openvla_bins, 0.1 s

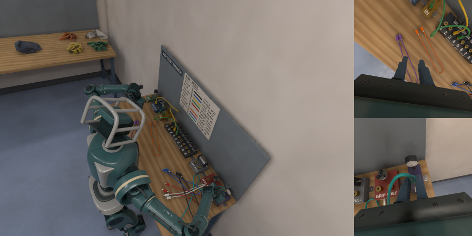R 276 461 1318, 50 31 81, 48 67 -56, 14. L -268 -77 1534, 2 51 86, 84 45 -29, 27. Base. Camera 1344, 13 -70 -70

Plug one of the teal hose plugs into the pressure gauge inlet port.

130 132 133 128 128 128 0 128 128 128 128 128 128 62 128 128 128
